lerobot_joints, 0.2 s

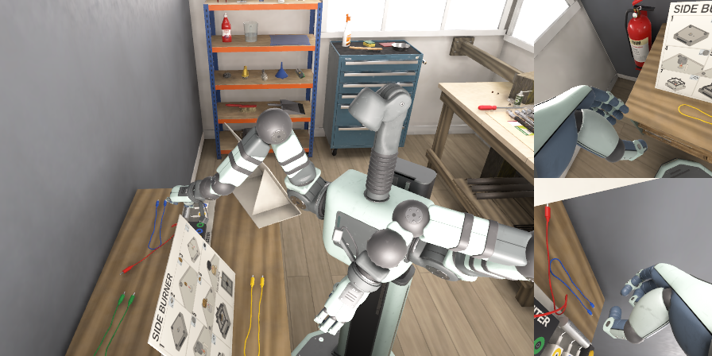R joints 157 1 -35 131 32 8 10, 308 -550 1068, -32 -47 -82, 58 -78 22, 11, tips 15 23 90, 15 56 92, 5 37 62, -9 34 55. L joints 148 39 74 116 66 -29 15, 409 83 1170, -23 -44 -87, -94 -12 31, 44, tips 12 -11 104, 17 -67 105, 3 -68 105, -11 -68 102. Torso joints 721. Base. Camera 881 337 1839, -63 -55 -55, -66 75 -1
{"right_j1.pos": 157.4, "right_j2.pos": 0.8, "right_j3.pos": -35.2, "right_j4.pos": 130.9, "right_j5.pos": 32.3, "right_j6.pos": 8.5, "right_j7.pos": 9.9, "right_grip.pos": 13, "right_thumb_x.pos": 14.6, "right_thumb_y.pos": 22.9, "right_thumb_z.pos": 90.5, "right_index_x.pos": 14.8, "right_index_y.pos": 55.8, "right_index_z.pos": 92.0, "right_middle_x.pos": 4.8, "right_middle_y.pos": 36.7, "right_middle_z.pos": 62.2, "right_ring_x.pos": -8.6, "right_ring_y.pos": 33.6, "right_ring_z.pos": 55.0, "left_j1.pos": 148.1, "left_j2.pos": 38.9, "left_j3.pos": 74.3, "left_j4.pos": 116.0, "left_j5.pos": 66.2, "left_j6.pos": -29.4, "left_j7.pos": 15.4, "left_grip.pos": 54, "left_thumb_x.pos": 12.4, "left_thumb_y.pos": -11.3, "left_thumb_z.pos": 103.9, "left_index_x.pos": 17.2, "left_index_y.pos": -67.2, "left_index_z.pos": 105.0, "left_middle_x.pos": 3.3, "left_middle_y.pos": -67.6, "left_middle_z.pos": 104.9, "left_ring_x.pos": -10.7, "left_ring_y.pos": -68.1, "left_ring_z.pos": 102.0, "t1.pos": 721.0, "forward.pos": 0.0, "left.pos": 0.0, "turn_left.pos": 0.0}

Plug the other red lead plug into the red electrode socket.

{"right_j1.pos": 159.7, "right_j2.pos": 2.6, "right_j3.pos": -41.7, "right_j4.pos": 120.7, "right_j5.pos": 22.0, "right_j6.pos": -0.7, "right_j7.pos": 11.4, "right_grip.pos": 14, "right_thumb_x.pos": 14.5, "right_thumb_y.pos": 23.1, "right_thumb_z.pos": 90.4, "right_index_x.pos": 14.8, "right_index_y.pos": 55.6, "right_index_z.pos": 92.0, "right_middle_x.pos": 4.8, "right_middle_y.pos": 36.1, "right_middle_z.pos": 61.9, "right_ring_x.pos": -8.7, "right_ring_y.pos": 33.4, "right_ring_z.pos": 55.0, "left_j1.pos": 147.8, "left_j2.pos": 38.7, "left_j3.pos": 74.1, "left_j4.pos": 115.7, "left_j5.pos": 66.1, "left_j6.pos": -29.2, "left_j7.pos": 15.2, "left_grip.pos": 55, "left_thumb_x.pos": 12.5, "left_thumb_y.pos": -11.4, "left_thumb_z.pos": 104.0, "left_index_x.pos": 17.0, "left_index_y.pos": -67.1, "left_index_z.pos": 105.0, "left_middle_x.pos": 3.3, "left_middle_y.pos": -67.7, "left_middle_z.pos": 104.8, "left_ring_x.pos": -10.3, "left_ring_y.pos": -68.0, "left_ring_z.pos": 102.1, "t1.pos": 721.4, "forward.pos": -0.1, "left.pos": -0.1, "turn_left.pos": 0.0}
